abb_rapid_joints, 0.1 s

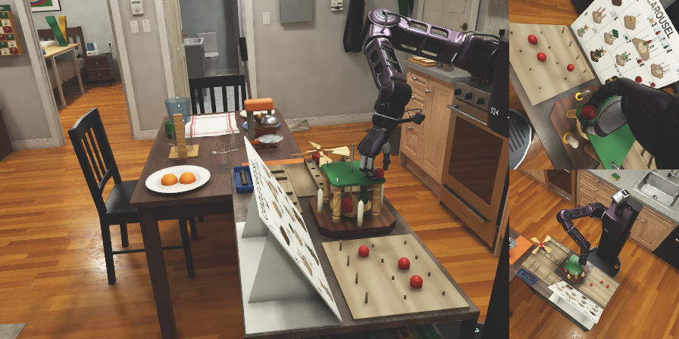R joints 113 27 -127 123 69 -51 80, 414 -30 166, -24 -11 -97, 88 40 -26, 33, tips 13 17 104, 20 62 105, 5 62 105, -8 34 52, -18 33 48. Torso joints 755. Base. Camera 792 913 617, -5 -91 -40, -100 8 -5
MoveAbsJ [113.0,26.5,-126.9,123.2,68.5,-50.9,79.7], vmax, fine, tool0;
g_MoveTo 32.9;
Set_thumb [12.5,16.5,104.1];
Set_index [19.9,61.8,104.9];
Set_middle [5.2,62.3,105.1];
Set_ring [-8.3,33.7,52.3];
Set_little [-17.7,33.0,47.7];
Set_torso [755.0];
Set_base [0.0,0.0,0.0];

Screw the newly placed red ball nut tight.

MoveAbsJ [113.0,28.8,-128.0,119.6,79.6,-39.6,39.6], vmax, fine, tool0;
g_MoveTo 33.1;
Set_thumb [12.3,16.7,104.2];
Set_index [19.9,61.5,104.9];
Set_middle [5.2,62.6,105.1];
Set_ring [-8.3,34.7,55.3];
Set_little [-18.2,32.4,49.1];
Set_base [0.0,0.1,0.0];
